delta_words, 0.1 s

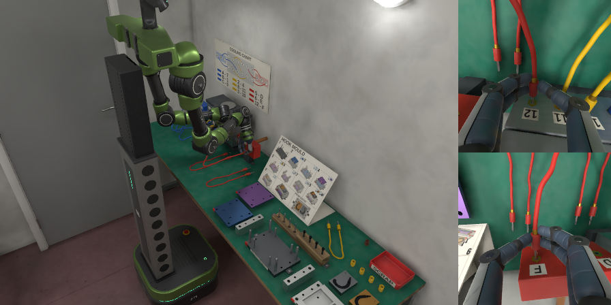R 84 1200 1715, -9 100 4, -58 -8 81, 8, tips 0 -11 143, 12 13 145, -12 14 146. L -43 1246 1918, 13 99 -2, -53 8 85, 8, tips 0 12 143, 12 -12 146, -12 -14 146. Base. Camera 2150, 0 57 82, 100 1 0

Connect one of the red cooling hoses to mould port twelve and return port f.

R right 2 away 1 close 8t500521489i500482492m500480491 L away 1 close 8t500478489i500520491m500519492 B500500500
